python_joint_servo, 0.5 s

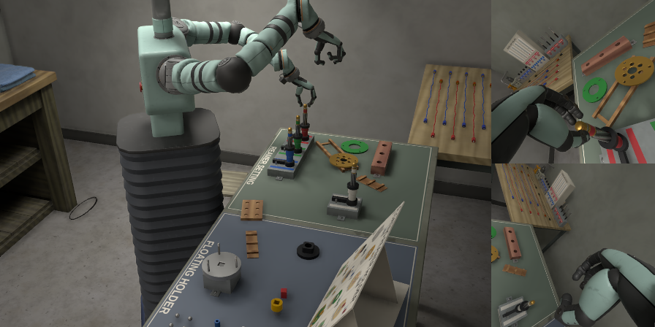R joints 83 90 -50 106 119 -100 70, 457 -334 1392, 0 0 -100, 100 0 0, 14, tips 14 21 91, 14 58 92, 5 36 62. L joints 68 47 -74 102 66 -79 94, 513 106 1081, -1 0 -100, -99 11 1, 17, tips 13 -25 104, 21 -54 105, 5 -55 105. Torso joints 428. Base. Camera -51 -1846 1952, 14 86 -49, 98 -18 -3
right.servo_j([1.444, 1.564, -0.866, 1.854, 2.084, -1.741, 1.218])
right.gripper.move(0.014)
right.move_thumb(0.014, 0.021, 0.091)
right.move_index(0.014, 0.058, 0.092)
right.move_middle(0.005, 0.036, 0.062)
left.servo_j([1.183, 0.813, -1.294, 1.778, 1.149, -1.380, 1.643])
left.gripper.move(0.017)
left.move_thumb(0.013, -0.025, 0.104)
left.move_index(0.021, -0.054, 0.105)
left.move_middle(0.005, -0.055, 0.105)
torso.move(0.428)
base.move(0.000, 0.000, 0.000)

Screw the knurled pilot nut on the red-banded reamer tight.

right.servo_j([1.446, 1.564, -0.867, 1.857, 2.085, -1.743, 1.222])
right.move_thumb(0.014, 0.020, 0.091)
left.servo_j([1.291, 0.563, -1.352, 1.570, 1.544, -2.134, 2.769])
left.gripper.move(0.005)
left.move_thumb(0.013, -0.032, 0.104)
left.move_index(0.020, -0.047, 0.105)
left.move_middle(0.005, -0.048, 0.105)
